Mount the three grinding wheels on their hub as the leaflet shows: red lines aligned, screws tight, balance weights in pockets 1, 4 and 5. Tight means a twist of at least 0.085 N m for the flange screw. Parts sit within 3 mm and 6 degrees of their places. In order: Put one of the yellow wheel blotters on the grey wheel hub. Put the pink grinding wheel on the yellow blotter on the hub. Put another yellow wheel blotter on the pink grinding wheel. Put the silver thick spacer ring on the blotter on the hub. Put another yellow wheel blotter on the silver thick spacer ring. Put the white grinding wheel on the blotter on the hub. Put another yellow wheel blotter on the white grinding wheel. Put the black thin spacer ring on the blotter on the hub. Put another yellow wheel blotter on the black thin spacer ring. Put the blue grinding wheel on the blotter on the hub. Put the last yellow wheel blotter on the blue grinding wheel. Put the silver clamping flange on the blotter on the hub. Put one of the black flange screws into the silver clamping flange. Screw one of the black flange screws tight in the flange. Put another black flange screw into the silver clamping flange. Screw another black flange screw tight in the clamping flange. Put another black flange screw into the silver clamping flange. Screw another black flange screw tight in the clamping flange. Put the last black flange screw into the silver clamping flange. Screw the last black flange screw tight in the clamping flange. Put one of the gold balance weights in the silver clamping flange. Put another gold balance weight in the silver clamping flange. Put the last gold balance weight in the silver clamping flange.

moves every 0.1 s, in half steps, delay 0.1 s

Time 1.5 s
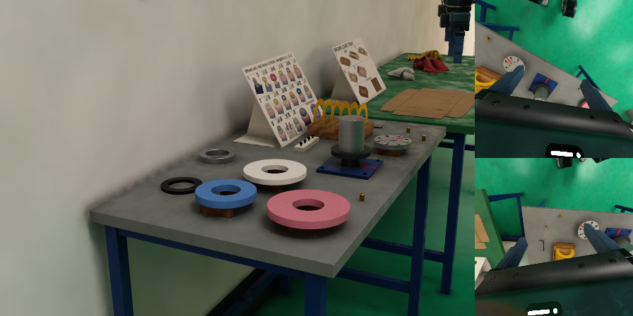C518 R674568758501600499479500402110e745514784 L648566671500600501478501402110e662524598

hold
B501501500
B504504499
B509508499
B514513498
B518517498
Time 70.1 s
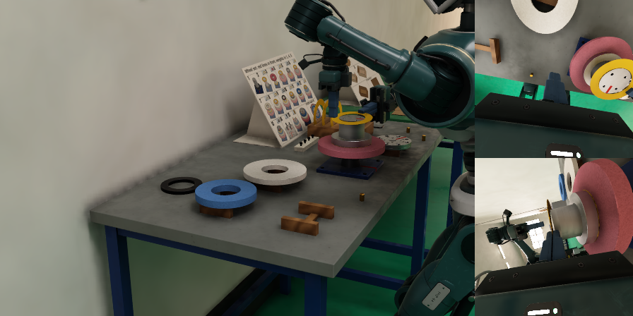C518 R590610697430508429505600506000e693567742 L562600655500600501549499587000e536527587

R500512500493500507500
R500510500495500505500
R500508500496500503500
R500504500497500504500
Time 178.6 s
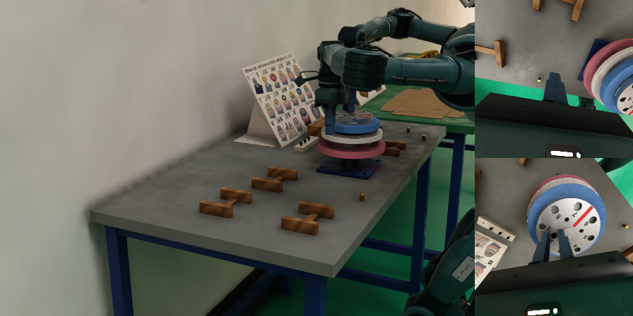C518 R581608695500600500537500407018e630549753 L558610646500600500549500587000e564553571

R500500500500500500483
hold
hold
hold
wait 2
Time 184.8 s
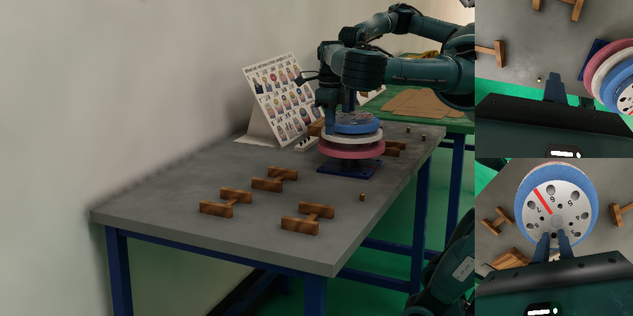C518 R580608695499600500432500427018e630546752 L558610646500600500549500587000e564553571

R500500500502386500500
R500500500502388500500
R500500500502408500500
R500500500500434500500
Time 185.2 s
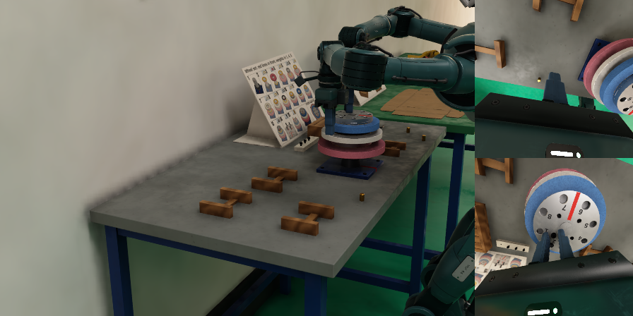C518 R580608695500600500508500400018e630549753 L558610646500600500549500587000e564553571

R500500500500464500500
hold
hold
R500500500500500500482
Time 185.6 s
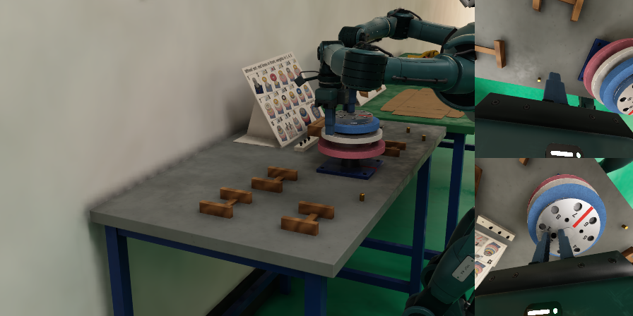C518 R581608695500600500538500408018e630550753 L558610646500600500549500587000e564553571

hold
hold
hold
R500500500500504500500
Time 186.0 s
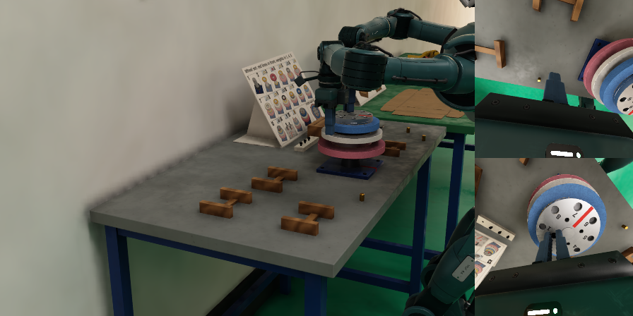C518 R580608695500600500538500408009e630550753 L558610646500600500549500587000e564553571

R500500500500524500500
R500500500500548500500
R500500500500578500500e501486496
R500500500500600500500
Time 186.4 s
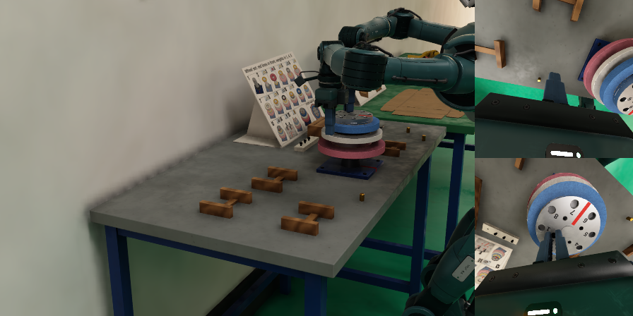C518 R580608695500600500522500402008e630549753 L558610646500600500549500587000e564553571

R500500500498612500500
R500500500498614500500
R500500500498614500500e503482496
R500500500500614500500
